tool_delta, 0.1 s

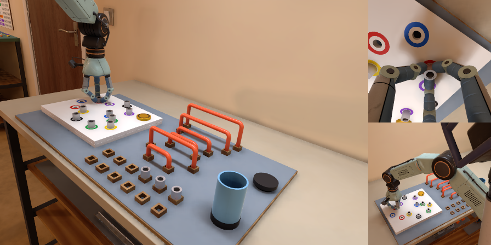R -280 318 866, 1 100 1, 65 -2 76, 12, tips 0 -13 144, 12 6 143, -14 7 144. Base. Camera 362, 4 40 91, 100 -9 0

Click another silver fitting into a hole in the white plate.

R499499501501500500488t500502499i496498498m504498498 B500500500
